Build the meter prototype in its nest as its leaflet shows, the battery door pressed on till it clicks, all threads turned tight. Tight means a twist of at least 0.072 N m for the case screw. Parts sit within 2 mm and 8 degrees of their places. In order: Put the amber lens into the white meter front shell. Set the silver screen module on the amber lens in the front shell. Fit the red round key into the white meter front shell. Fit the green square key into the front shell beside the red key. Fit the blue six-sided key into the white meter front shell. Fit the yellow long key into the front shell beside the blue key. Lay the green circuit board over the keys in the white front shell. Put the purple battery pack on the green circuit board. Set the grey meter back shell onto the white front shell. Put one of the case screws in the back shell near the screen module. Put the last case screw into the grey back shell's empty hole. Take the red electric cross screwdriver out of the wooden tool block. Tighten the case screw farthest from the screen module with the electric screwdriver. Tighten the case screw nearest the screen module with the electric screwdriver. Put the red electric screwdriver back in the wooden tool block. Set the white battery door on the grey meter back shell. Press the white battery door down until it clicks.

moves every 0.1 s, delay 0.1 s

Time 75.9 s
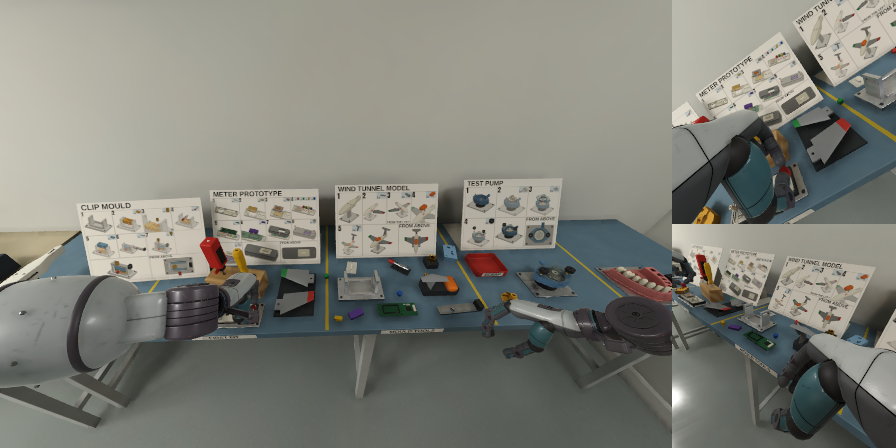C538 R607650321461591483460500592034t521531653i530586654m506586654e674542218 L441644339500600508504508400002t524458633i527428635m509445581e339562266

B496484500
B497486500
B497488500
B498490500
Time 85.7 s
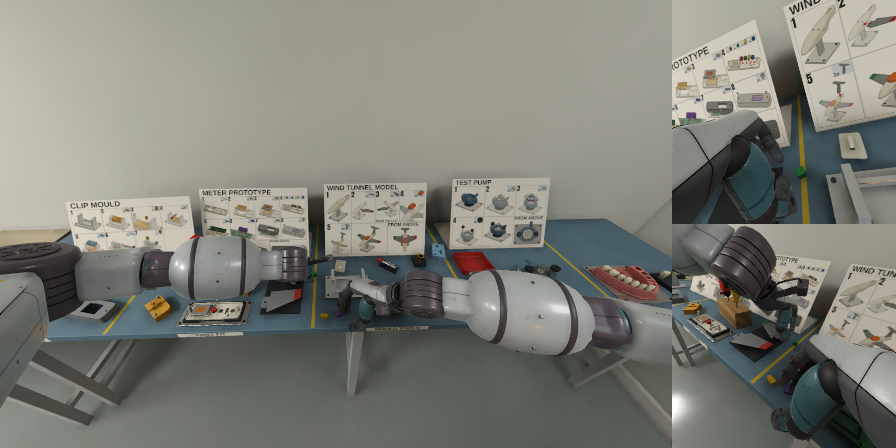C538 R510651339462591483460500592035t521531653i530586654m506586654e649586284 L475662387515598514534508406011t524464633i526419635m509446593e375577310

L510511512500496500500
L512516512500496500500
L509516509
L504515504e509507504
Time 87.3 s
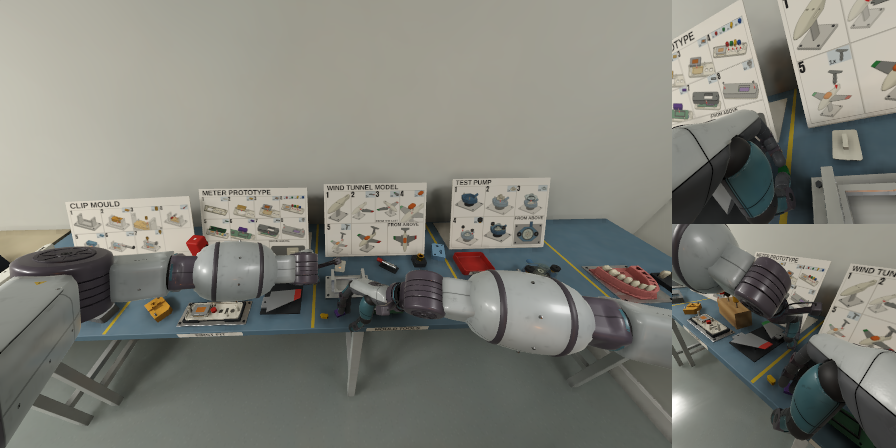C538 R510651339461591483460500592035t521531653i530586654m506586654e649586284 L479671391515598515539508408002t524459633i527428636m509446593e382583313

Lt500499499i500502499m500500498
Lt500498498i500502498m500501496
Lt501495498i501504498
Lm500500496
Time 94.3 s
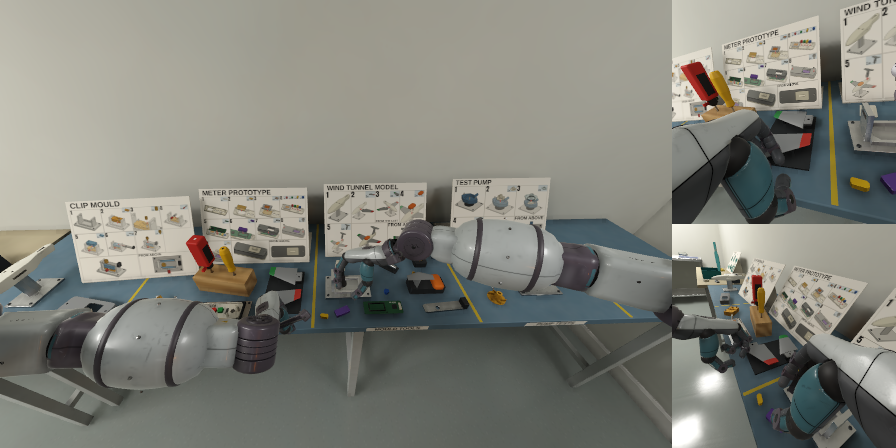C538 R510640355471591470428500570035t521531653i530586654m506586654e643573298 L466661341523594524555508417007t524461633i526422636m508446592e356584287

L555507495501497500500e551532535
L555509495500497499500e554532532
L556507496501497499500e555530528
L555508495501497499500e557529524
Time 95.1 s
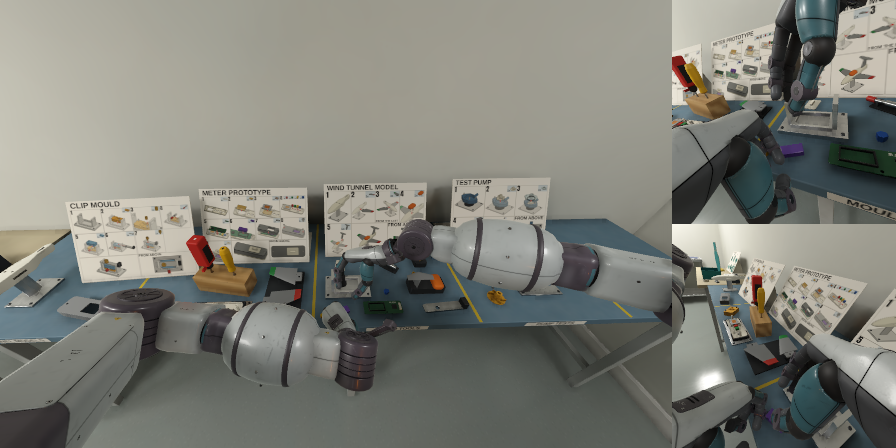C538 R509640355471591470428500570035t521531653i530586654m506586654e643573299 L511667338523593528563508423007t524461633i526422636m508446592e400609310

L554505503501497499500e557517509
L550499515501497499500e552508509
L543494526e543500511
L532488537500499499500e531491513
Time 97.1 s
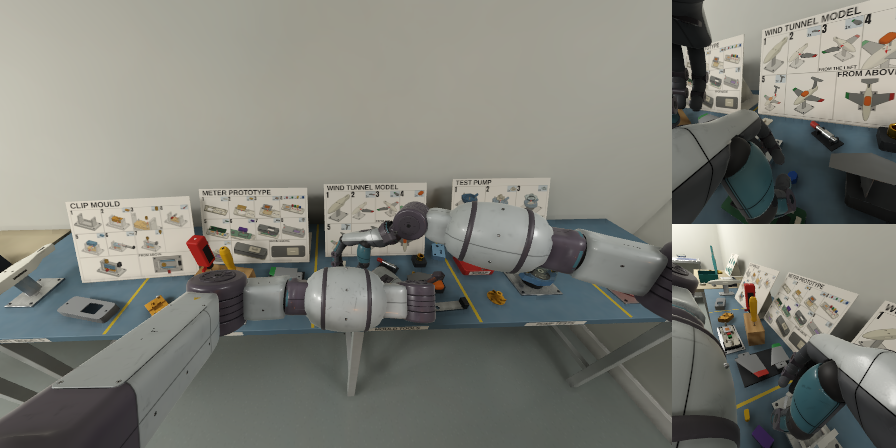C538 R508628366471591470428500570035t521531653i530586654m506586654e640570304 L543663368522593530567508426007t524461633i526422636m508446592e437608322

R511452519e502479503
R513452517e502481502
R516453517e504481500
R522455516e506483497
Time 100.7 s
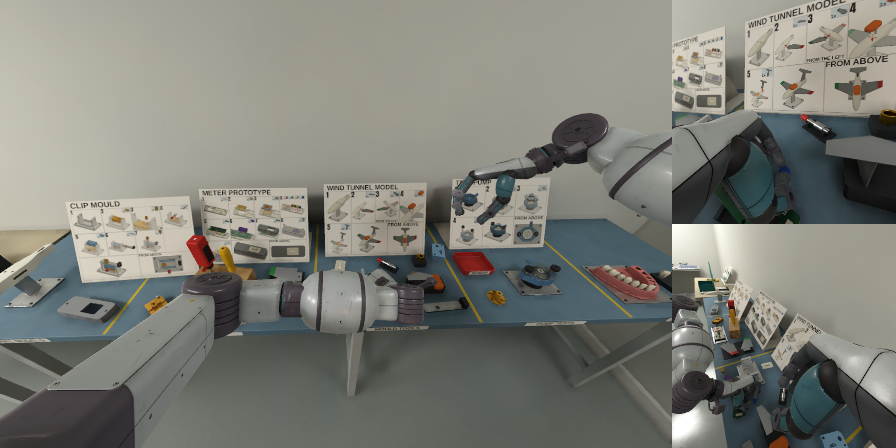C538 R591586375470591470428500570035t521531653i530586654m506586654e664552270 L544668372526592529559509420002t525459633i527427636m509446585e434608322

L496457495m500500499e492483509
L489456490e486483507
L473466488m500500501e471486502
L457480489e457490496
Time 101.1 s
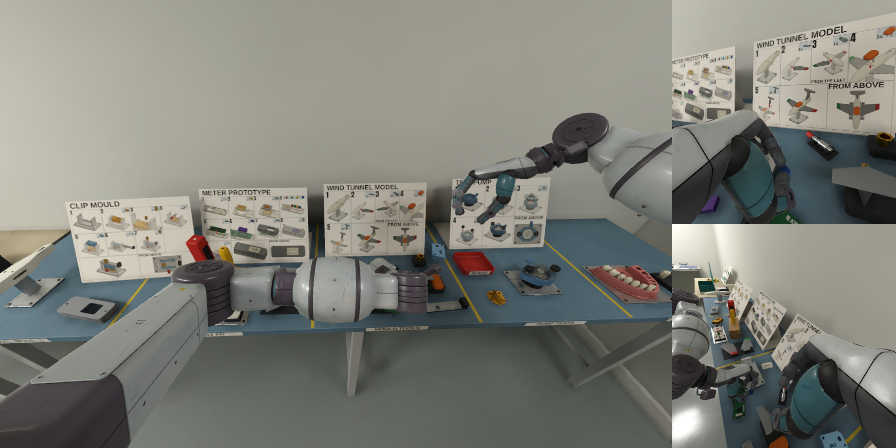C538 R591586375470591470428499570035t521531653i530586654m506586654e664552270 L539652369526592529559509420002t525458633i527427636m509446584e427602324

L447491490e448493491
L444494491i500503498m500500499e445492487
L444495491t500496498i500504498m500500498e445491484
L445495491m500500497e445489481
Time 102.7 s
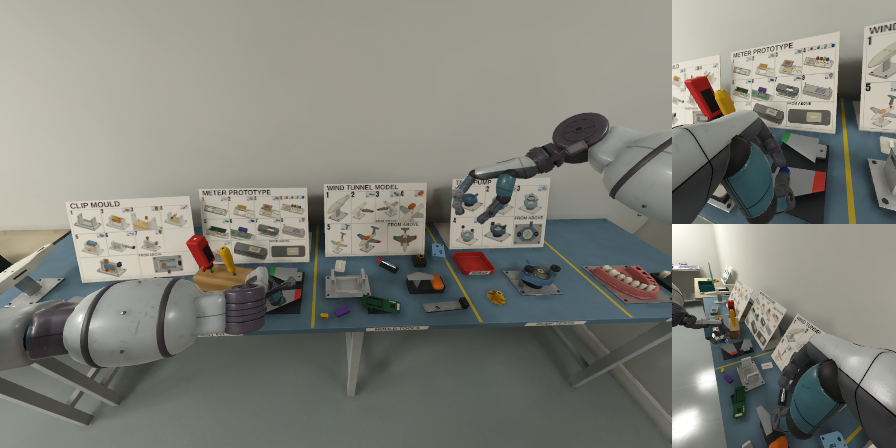C538 R591586376470591470428499570035t521531653i530586654m506586654e664552270 L449652356526592529559509420002t524458633i527428636m509445584e347580277

L444507494e470479454
L445506494e474478454
L445507494e477478454
L448508495e482480459
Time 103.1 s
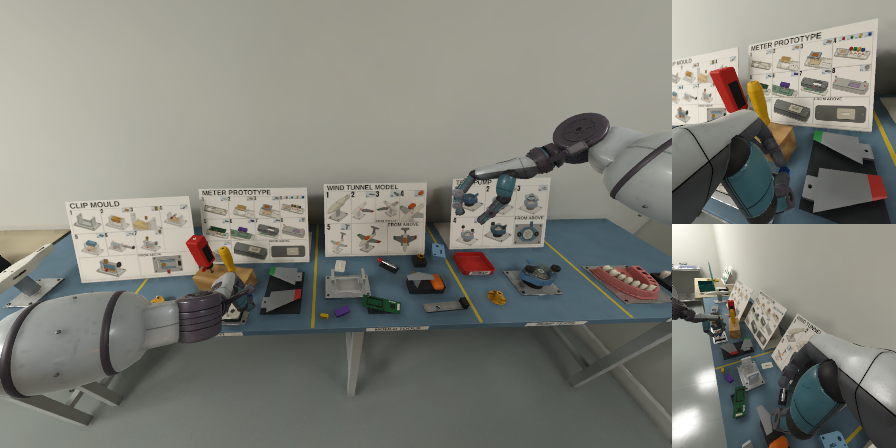C538 R591586375470591470428499570035t521531653i530586654m506586654e664552270 L427654354526592529559509420002t524458633i527428636m509445584e336571258

L461515495
L477517498
L491512500
hold
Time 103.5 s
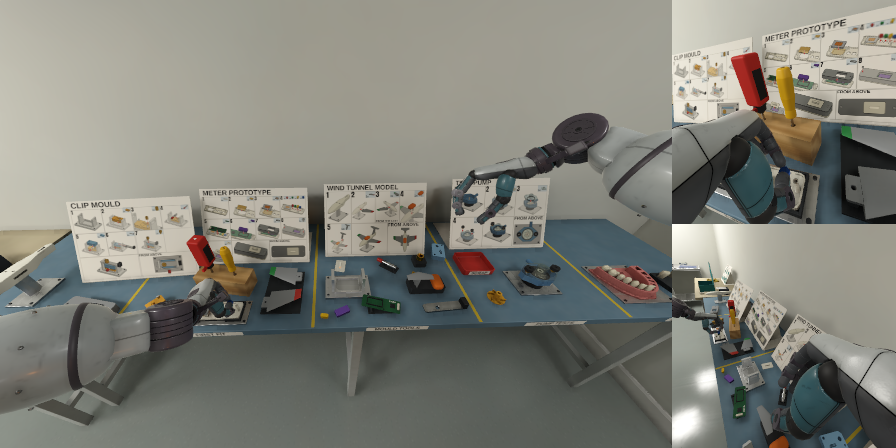C538 R591586375470591470428500570035t521531653i530586654m506586654e664552270 L416660352526592529559508420002t524458633i527427636m509445584e334568250

hold
hold
hold
L500501500
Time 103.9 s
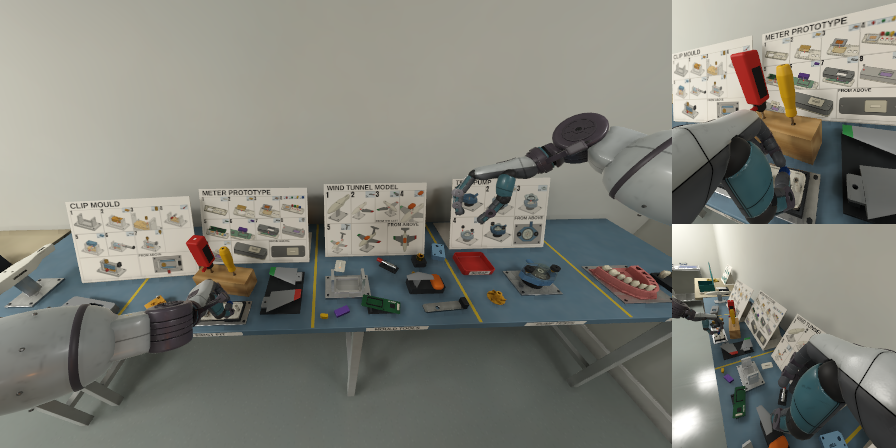C538 R591586375470591470428500570035t521531653i530586654m506586654e664552270 L416660352526592529559508420002t524458633i527427636m509445584e334568250

L500506500
L500511500
L500513500
L500513500
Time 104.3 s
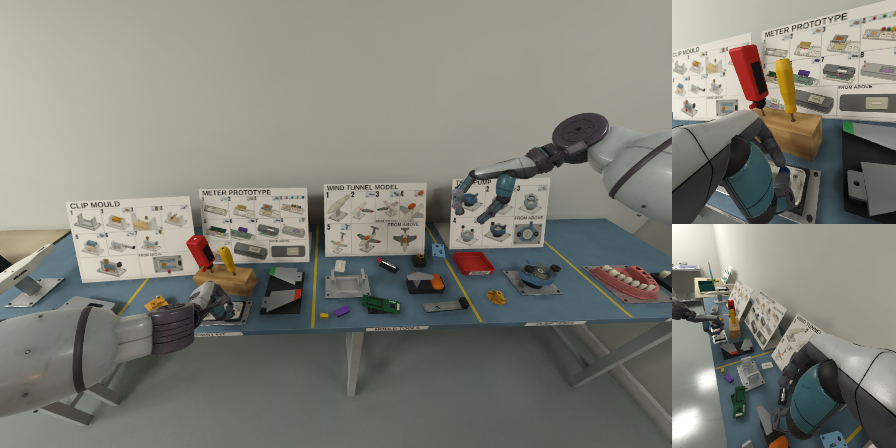C538 R591586375470591470428500570035t521531653i530586654m506586654e664552270 L415663352526592529559509420002t524458633i527427636m509445584e334570251

L500511499500499500500
L500509499
L500506500
L500506500
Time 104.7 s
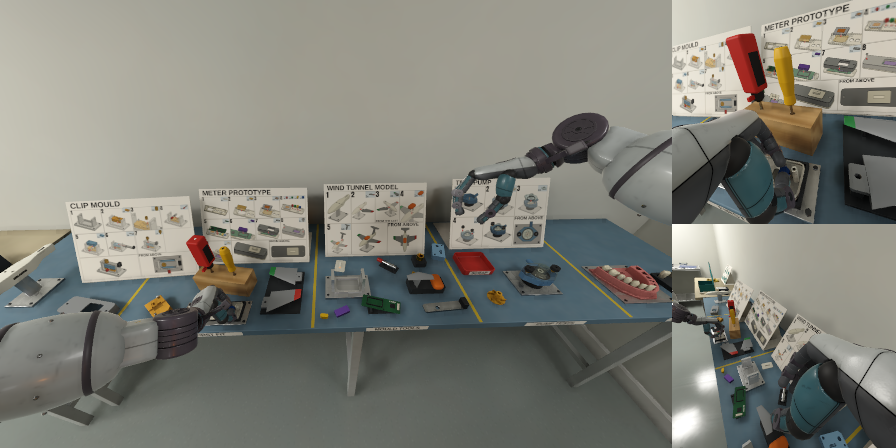C538 R591586375470591470428500570035t521531653i530586654m506586654e664552270 L416667352525592529560509420002t524458633i527428636m509445584e335572252

hold
hold
hold
hold
hold
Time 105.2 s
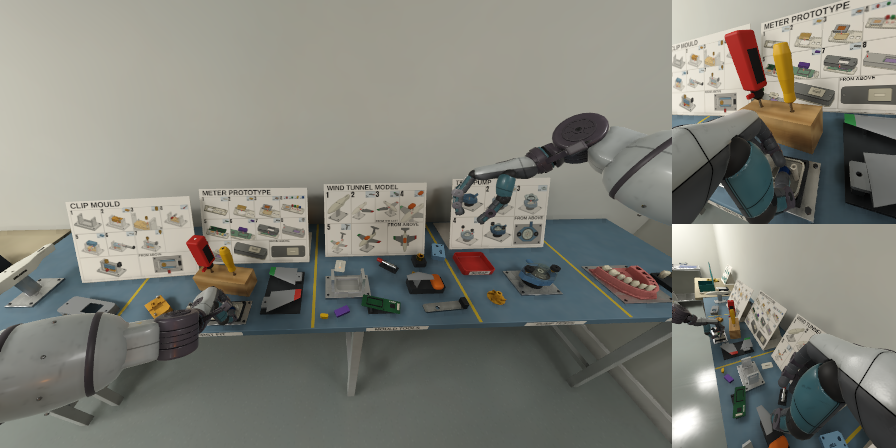C538 R591586375470591470428500570035t521531653i530586654m506586654e664552270 L416668352525592529560508420002t524458633i527427636m509445584e335572252

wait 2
Lt501498499m500500501
Lt500499500i500501500
Lt500501500i500499500m500500499
Lm500500499
Li500499500
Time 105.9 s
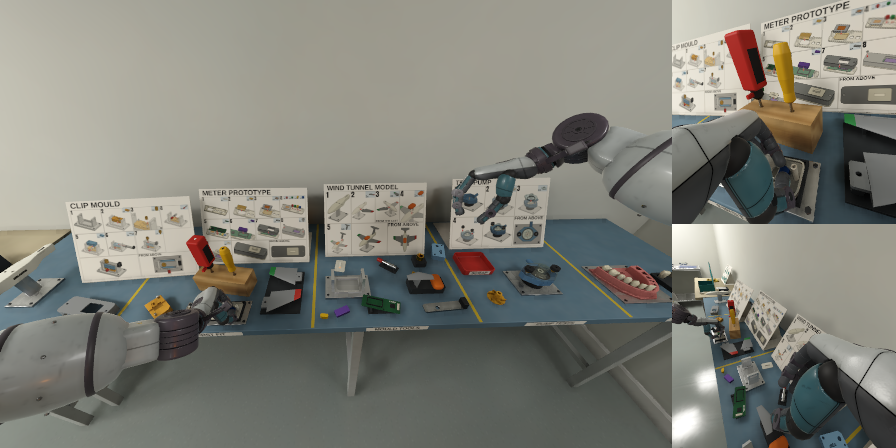C538 R591586375470591470428500570035t521531653i530586654m506586654e664552270 L416668352525592529560508420002t524459633i527427636m509445584e335572252

Lt500503500i500496500m500500503
Li499496499m500500506
Lt500501500m500500507
hold
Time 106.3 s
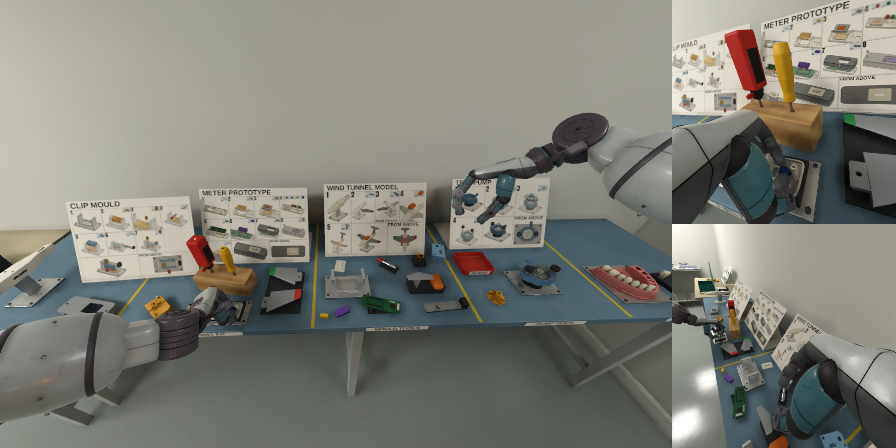C538 R591586375470591470428500570035t521531653i530586654m506586654e664552270 L416668352525592529560508420007t524461633i526423636m509445588e335572252

Lm500500503
hold
L500489500t500504500i500497500
L501473501500501500500t500507501i499493500
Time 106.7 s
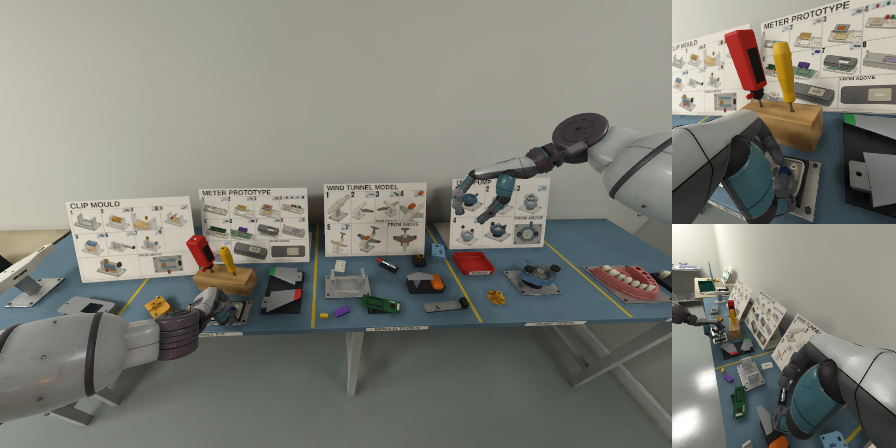C538 R591586375470591470428500570035t521531653i530586654m506586654e664552270 L416667352525592529560508420008t524462633i526422635m509445592e335572251

L508466502500506500500t500507500i499493500
L518471502500512500500t500505500e497485498
L527481502500517500500
L530487504500519500500
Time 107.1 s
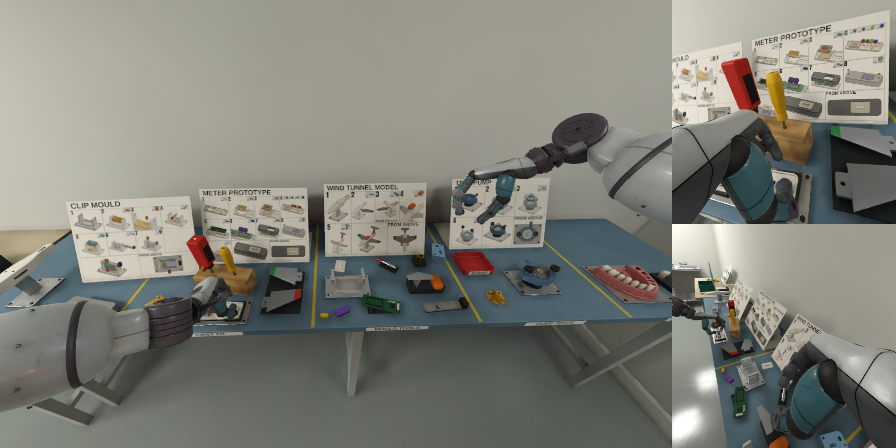C538 R591586376470591470428500570035t521531653i530586654m506586654e664552271 L421656353528592526551509414018t524468633i525415635m509445592e334568250

L531494503500520500500
L531494504500520499500
L531494503500520499500
L530494503500520499500
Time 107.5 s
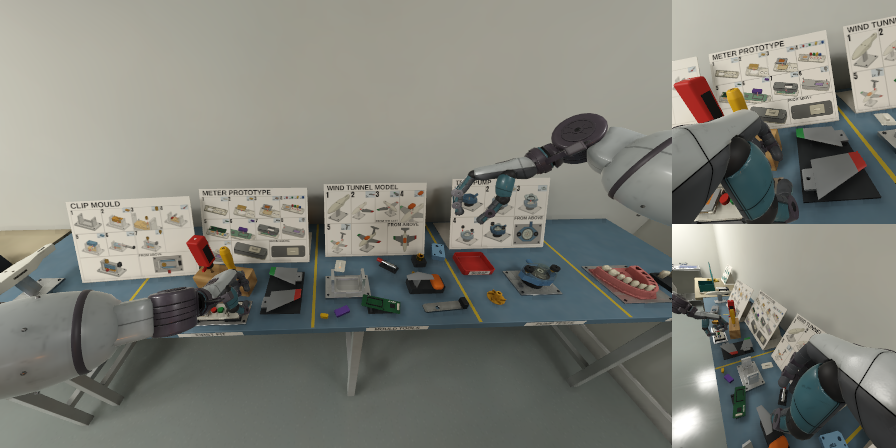C538 R591586376470591470428500570035t521531653i530586654m506586654e664552270 L435653354535592516521509403018t524469633i525415635m509445592e335566254

L527495503500520500500
L525496504500520499500e504493516
L523497503500520499500e504491517
L520497503500520499500e505489518
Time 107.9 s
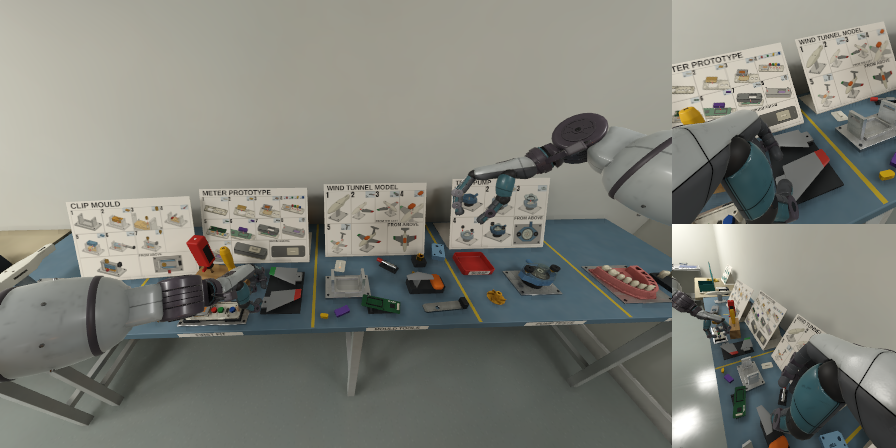C538 R591586375470591470428500570035t521531653i530586654m506586654e664552270 L446651354538592506493509401018t524469633i525415635m509445592e336564260

L518498502500520500500
L516498502500520500500
L514500502500520499500
L511499503500519499500
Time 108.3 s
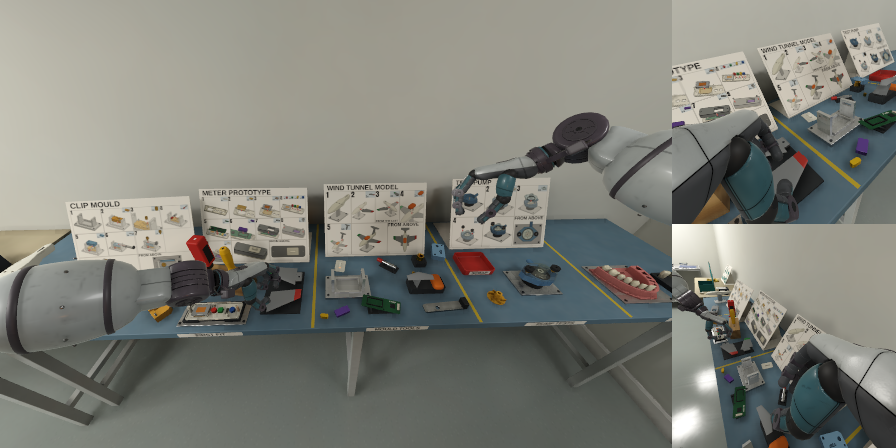C538 R591586375470591470428500570035t521531653i530586654m506586654e664552270 L453650354539592495466510407018t524469633i525415635m509445592e339558269

L508500503500517500500e511472527
L506500502500515500500e511478523
L505501501499513500500e509488517
L505500501500513500500e506502510
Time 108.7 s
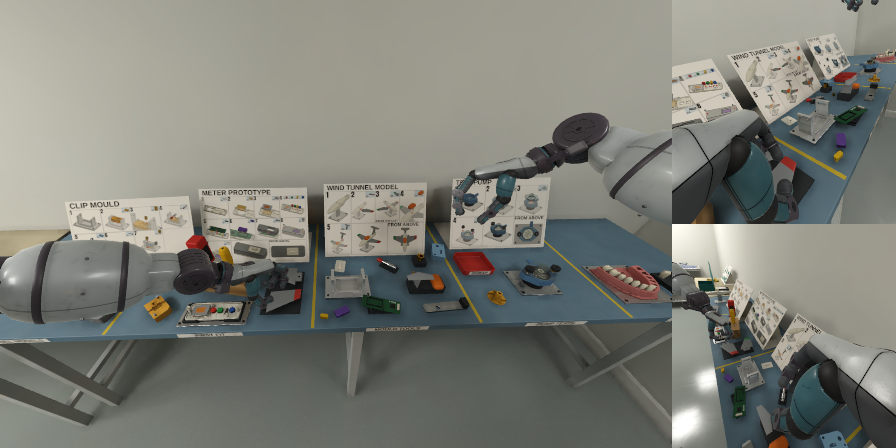C538 R591586375470591470428500570035t521531653i530586654m506586654e664552270 L455650355537592488446510416018t524469633i525415635m509445592e343549277

L507501500500515500500e503520504
L508502500499517500500e503528503
L508500501499518500500
L509499502500519499500
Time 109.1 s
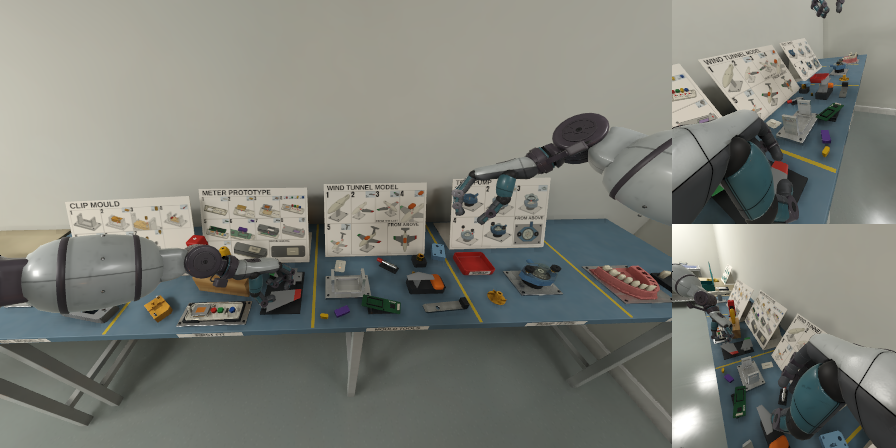C538 R591586375470591470428500570035t521531653i530586654m506586654e664552270 L458650355533592479429510430018t524469633i525415635m509445592e345557280

L510501501500520499500
L510502501500520499500
L512501501500520500500
L513503501500520500500e519509524
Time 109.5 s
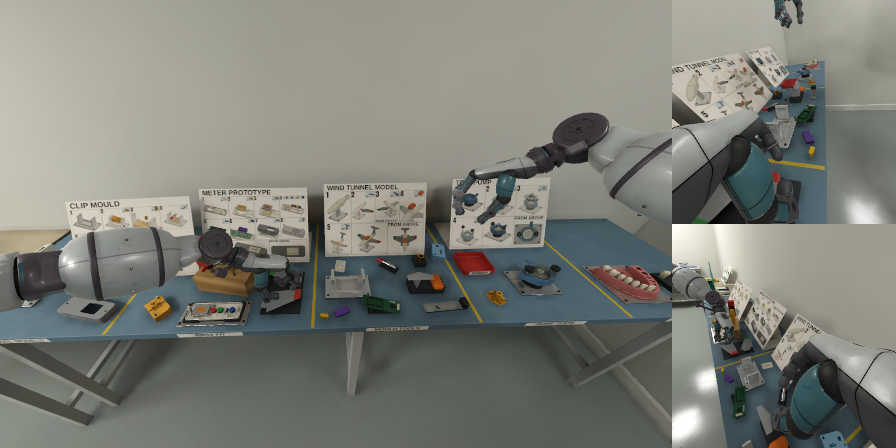C538 R591586375470591470428500570035t521531653i530586654m506586654e664552270 L462651355527592471412511453018t524469633i525415635m509445592e350565286

L519504502500520500500
L525506502500520500500
L532510502500520500500
L537511503500520500500e538513538
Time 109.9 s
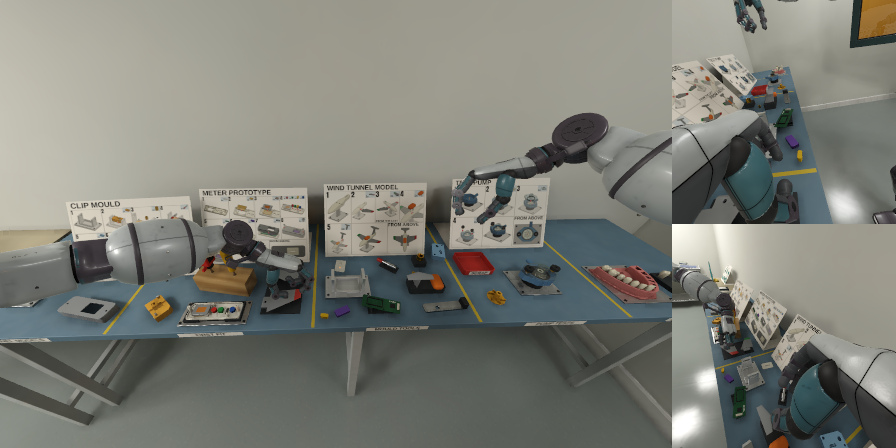C538 R591586375470591470428500570035t521531653i530586654m506586654e664552270 L471653356518592465403512480018t524469633i525415635m509445592e361570299

L542512503500520500500e544511539
L543514502500519501500e547512537
L535516502500514500500e540513527
L523519501500509500500
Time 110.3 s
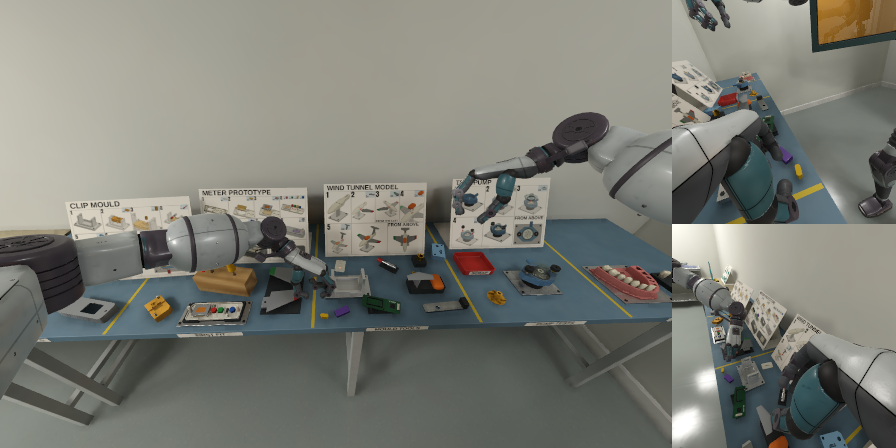C538 R591586376470591470428500570035t521531653i530586654m506586654e664552270 L487659357509592462401512506018t524469633i525415635m509445592e378575313

L510514500500505500500
hold
hold
L499500499
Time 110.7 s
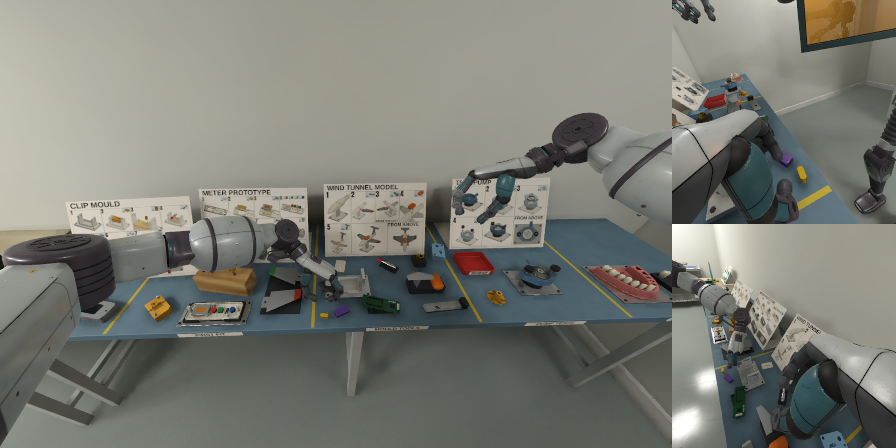C538 R591586376470591470428500570035t521531653i530586654m506586654e664552270 L490662357507592461401512510018t524469633i525415635m509445592e383578315

hold
hold
L503505491
L505510483500501500500
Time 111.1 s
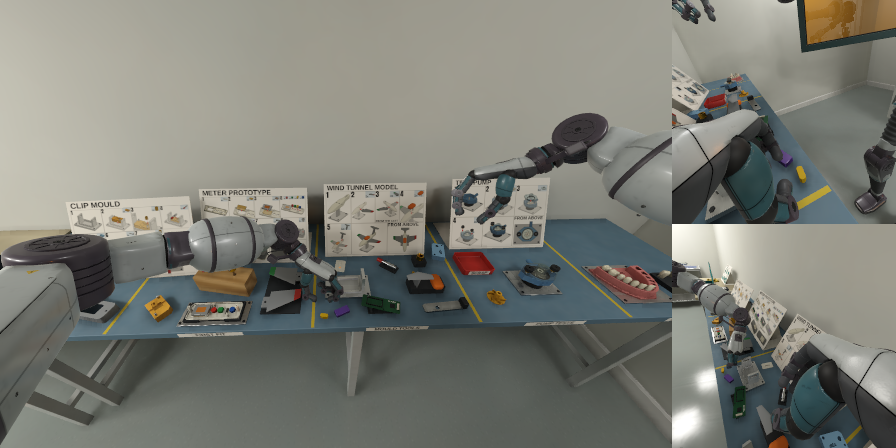C538 R591586376470591470428500570035t521531653i530586654m506586654e664552270 L490663356507592461401512510018t524469633i525415635m509445592e382578315

L505514479
L504514484500501500500
L503515491e502505500
L501514497
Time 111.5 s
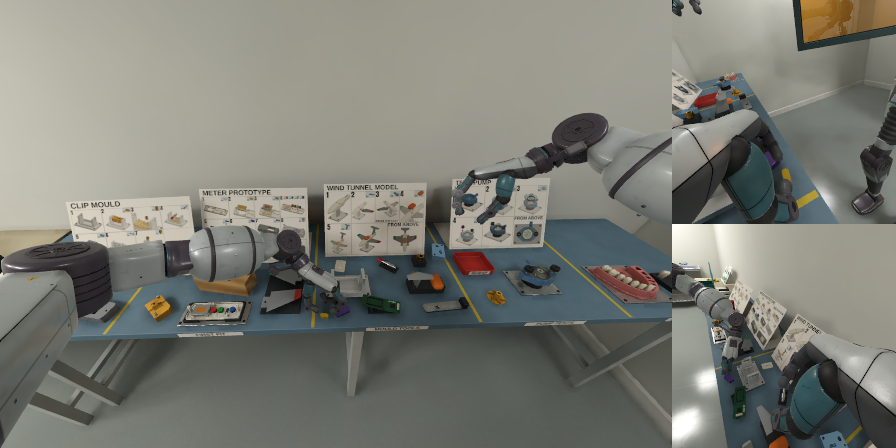C538 R591586376470591470428500570035t521531653i530586654m506586654e664552270 L492669349506592461401512511018t524469633i525415635m509445592e382581314

L500508500
L500503500
hold
Lt500496500i500504500
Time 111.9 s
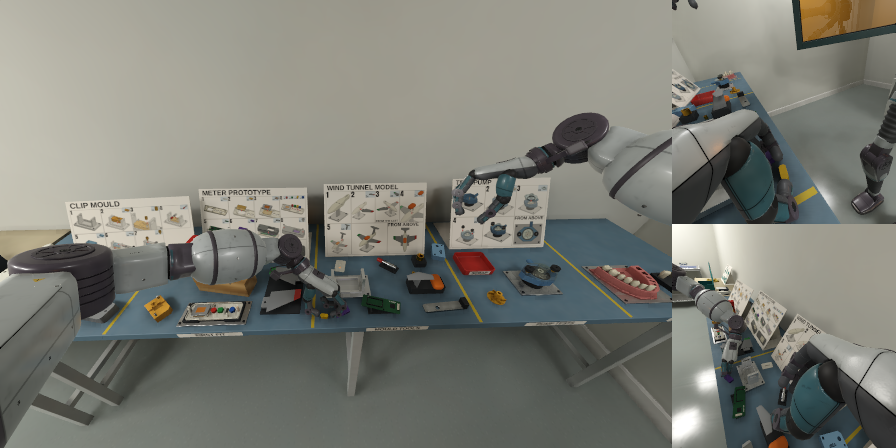C538 R591586375470591470428500570035t521531653i530586654m506586654e664552270 L492671349506592461401512511018t524469633i525415635m509445592e382582314

Lt500495500i501505500
Li501505500
Li501505500
Lt500498500i500505500
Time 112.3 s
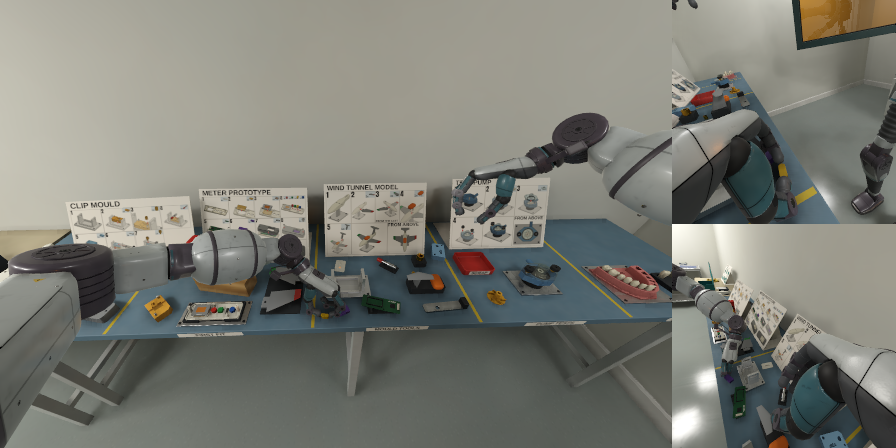C538 R591586375470591470428500570035t521531653i530586654m506586654e664552270 L492671349506592461401512511011t524464633i526421635m509445592e382582314

Li500505500
Lt500502499i500501499
Lt500499498i500502498m500500498
Lm500501496
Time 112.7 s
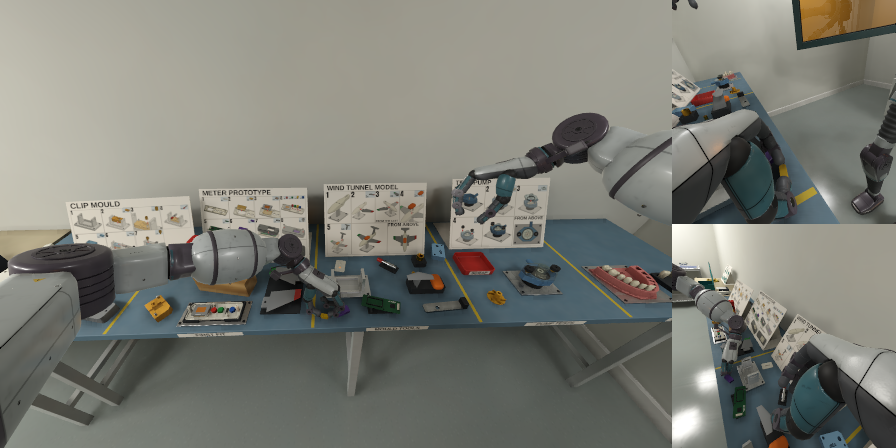C538 R591586375470591470428500570035t521531653i530586654m506586654e664552270 L492671349506592461401512511010t524465633i526424635m509445592e382582314

Lt500497499i500502499
Lt500498500i500502500m500500496
Lt500499500m500500496
hold
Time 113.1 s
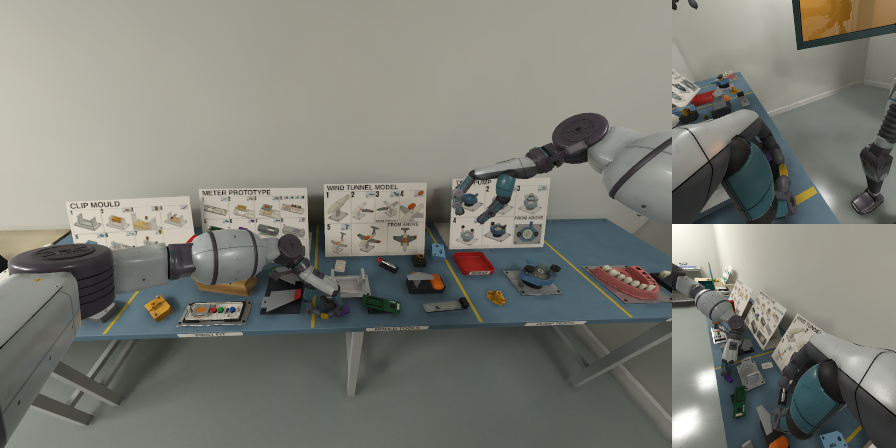C538 R591586375470591470428500570035t521531653i530586654m506586654e664552270 L492671349506592461401512511009t524464633i526424635m509446587e382582314

Lm500500498
hold
L500492500
L499477500
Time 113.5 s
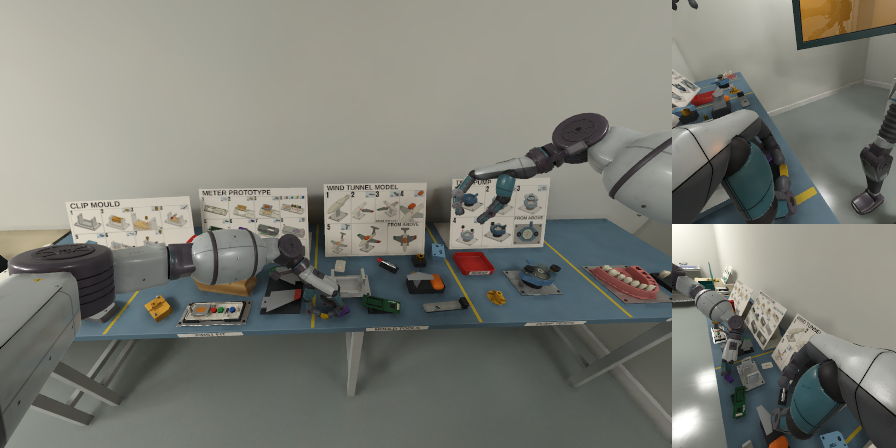C538 R591586375470591470428500570035t521531653i530586654m506586654e664552270 L492670348506592461401512511009t524464633i526424635m509446585e382581314

L494468501500496500500
L484470501500490500500t500498499i500503499e474479487
L475481500500485500500
L470490501500482500500
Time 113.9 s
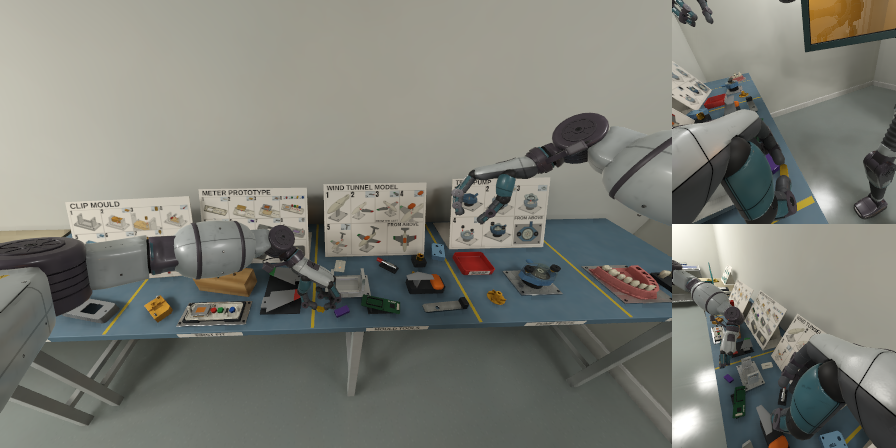C538 R591586375470591470428499570035t521531653i530586654m506586654e664552270 L486659349510592462401511500009t524464633i526424636m509446585e372574309

L468498501499480500500
L468499501500480500500e465491468
L469499501500480499500t501497500i501504499e467489468
L469498501500480499500m500499499
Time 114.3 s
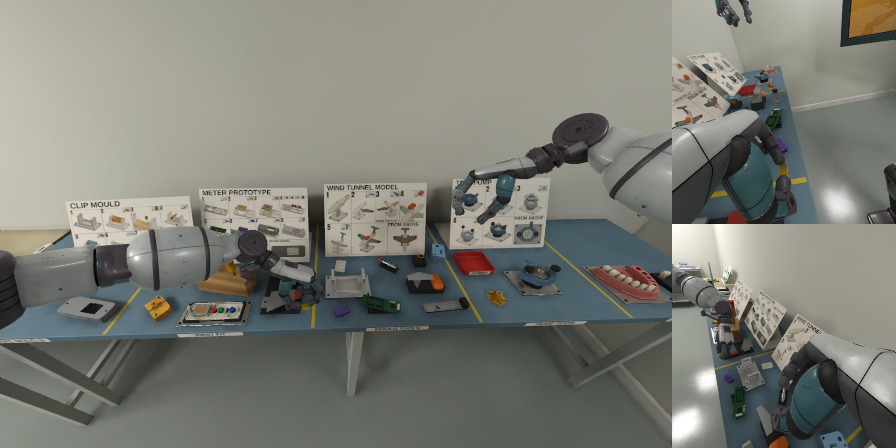C538 R591586375470591470428500570035t521531653i530586654m506586654e664552270 L476658349519592466404511475009t524464633i526424636m509446585e362571299

L469499501500480500500t501496499i501505498m500499498
L469499501501481500500i500504498
L469500500500481500500t500496498m500500498
L469501500500480500500e479486470
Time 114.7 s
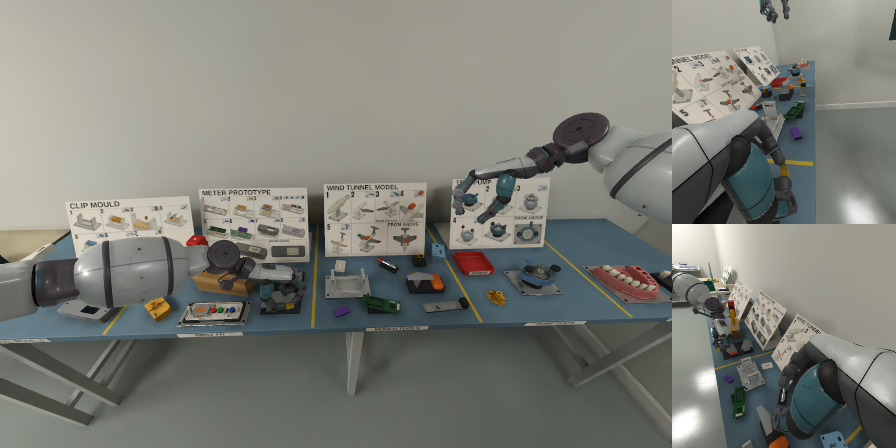C538 R591586375470591470428499570035t521531653i530586654m506586654e664552270 L463657350528592473414511450009t524464634i526424636m509445583e350567286

L469500500500480500500i501504498e481483472
L470499500501480500500m500500499
L470500500500481500500
L470500501500481500500
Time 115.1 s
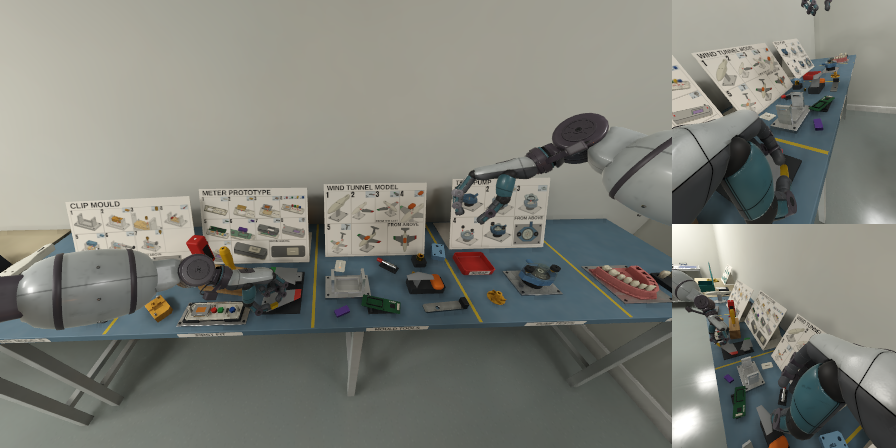C538 R591586375470591470428500570035t521531653i530586654m506586654e664552270 L450657351536592483435511425009t524464633i527424636m509445581e340560271

L470500501500481501500
L473501500500482501500
L476500500500484500500e490496477
L476500499500484500500e489512468
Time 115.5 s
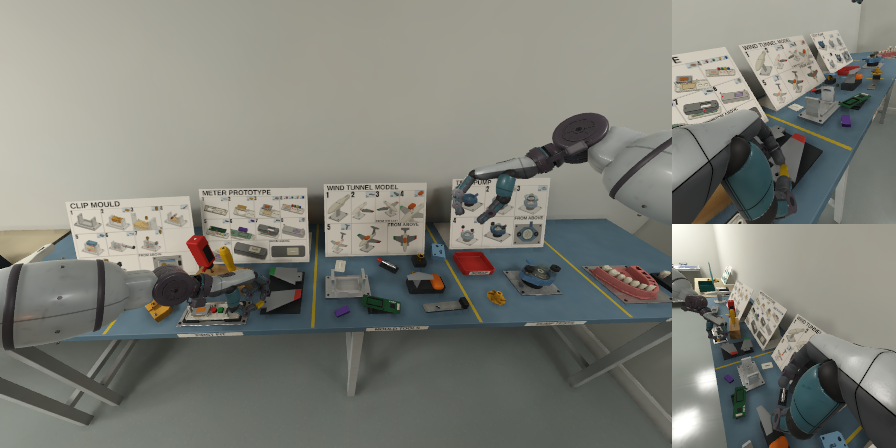C538 R591586375470591470428499570035t521531653i530586654m506586654e664552270 L440657351538592491453511412009t524464633i527424636m509445581e337554265

L473501499500482500500t500497499i500503498e489517464
L471500500501481500500m500500502
L470500500500480500500m500500503
L470500501500480501500
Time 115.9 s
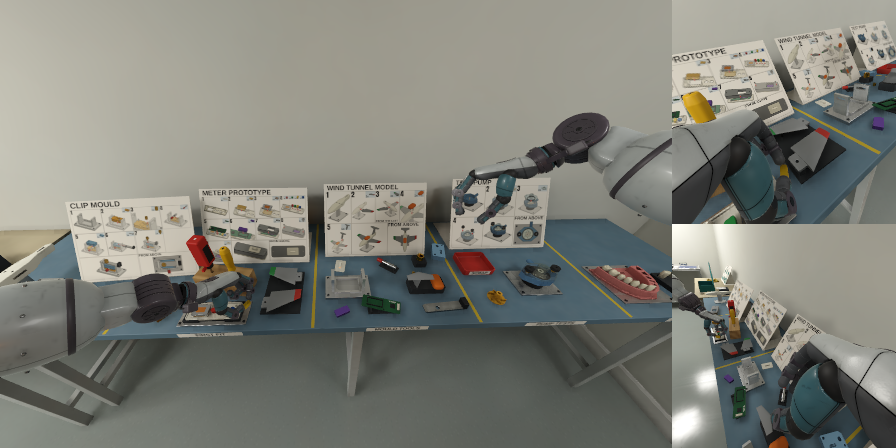C538 R591586375470591470428500570035t521531653i530586654m506586654e664552270 L429657351540592501476511403009t524464633i526424636m509445582e333559252

L471500501500480501500t501497499
L471500501501480500500t501496499i501504498
L471500501501480500500m500500499
L477506500501484500500m500500498
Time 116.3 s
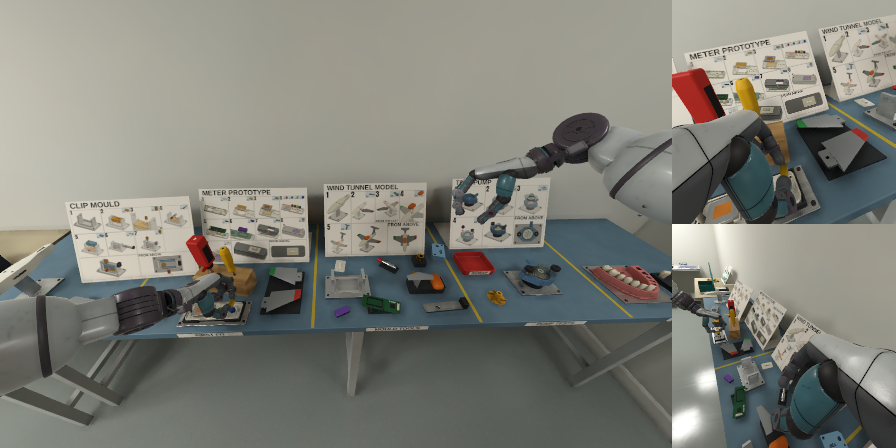C538 R591586375470591470428500570035t521531653i530586654m506586654e664552270 L415657352537592513508511401009t524464633i527424635m509445584e330562239

L484514500500489500500
L493514500m500500498
L497507501500498501500t500497499i500503499
Lm500500501
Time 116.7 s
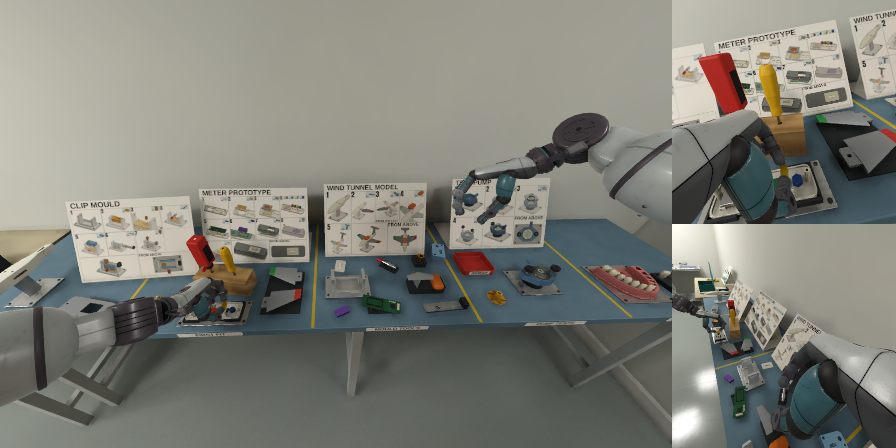C538 R591586375470591470428500570035t521531653i530586654m506586654e664552270 L411662352536592516518511402009t524464634i527424636m509445582e330563239

Lm500500502
Lm500500503
hold
L500502500
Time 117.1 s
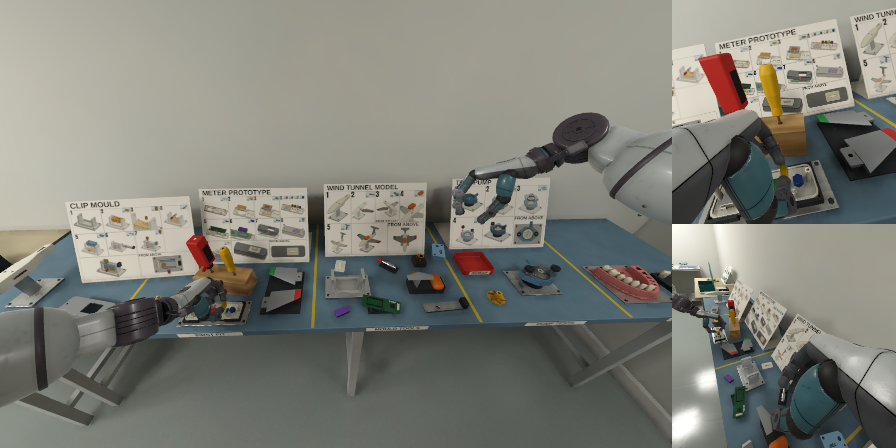C538 R591586375470591470428500570035t521531653i530586654m506586654e664552270 L411661352535592517518511402009t524464634i526424636m509445584e330563239

L501507501500499499500
L501512501500498499500
L500513500500498499500
L500511500
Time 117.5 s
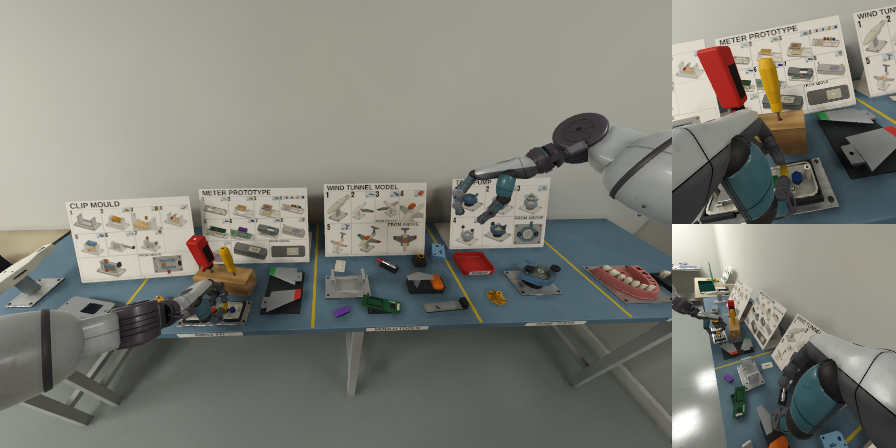C538 R591586375470591470428500570035t521531653i530586654m506586654e664552270 L411665353536592517520511403009t524464634i526424636m509445585e331565239

L500508500501499500500
L501507499
hold
hold
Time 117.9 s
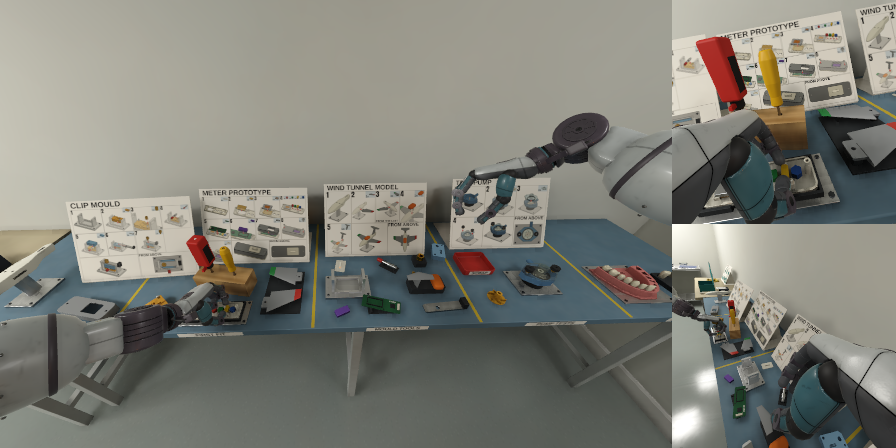C538 R591586375470591470428500570035t521531653i530586654m506586654e664552270 L411667353536591518521511403008t523463633i526424636m509445585e331567240

Lt501499500i501502499
Lt501500500i500501500
Lt500501500i500499500
hold
Lt500502501i500498500
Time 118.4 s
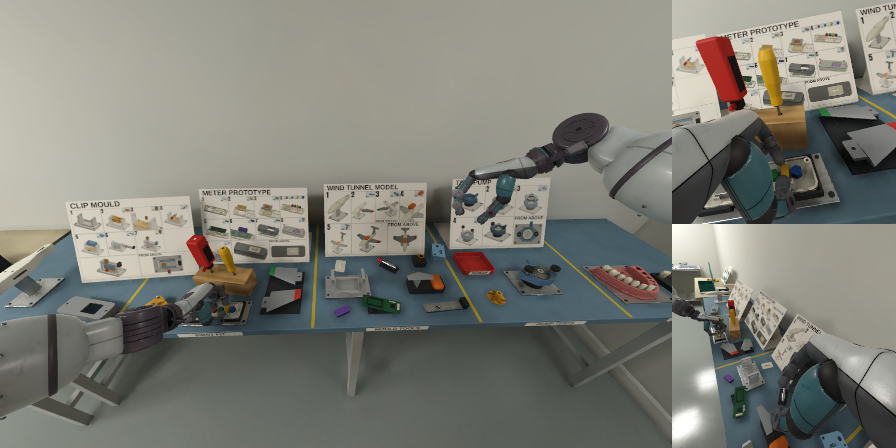C538 R591586375470591470428500570035t521531653i530586654m506586654e664552270 L411667353536591518521511403009t524463632i526424636m509445585e331567240

Lt500503501
Lt500503501i499498500
Lt500504501
L501496500i500499500
L501482500
